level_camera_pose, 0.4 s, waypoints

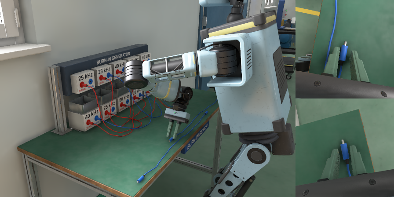R 486 604 1697, 27 87 41, 84 0 -54, 22. L 112 602 1112, -27 87 -42, -84 1 55, 22. Base. Camera 624, 0 35 94, 100 0 0
R621651674527587541584500446022 L528650528473587458416501555022 B500500500

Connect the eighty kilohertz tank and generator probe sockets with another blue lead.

R621653674527587541584500446022 L528652528473587458416501555022
